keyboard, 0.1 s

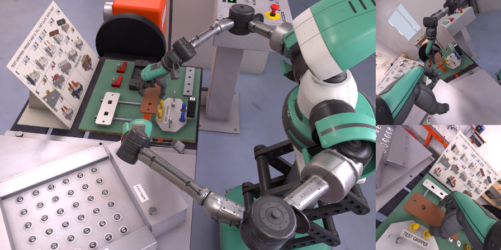R -69 838 927, 0 100 0, -100 0 8, 34, tips 15 12 124, 15 78 125, 6 45 63, -10 42 56, -22 42 51. L -66 773 637, -1 98 21, 2 21 -98, 67, tips 15 -6 125, 24 -88 126, 6 -88 125, -10 -40 66, -21 -39 59. Base. Camera 951, 5 73 68, 100 -7 0

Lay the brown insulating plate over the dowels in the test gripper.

R> d18 f1 s1 x15
